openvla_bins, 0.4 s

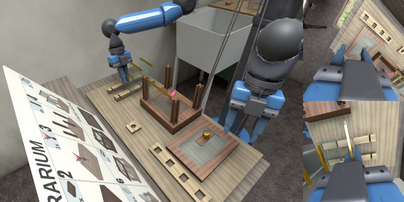R -120 -99 799, 20 86 46, -79 42 -45, 9. L 224 77 436, -7 85 52, -90 -28 33, 51. Base. Camera 540, -2 -75 -67

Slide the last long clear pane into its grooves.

127 103 105 127 127 130 0 128 128 128 128 128 128 139 128 128 128
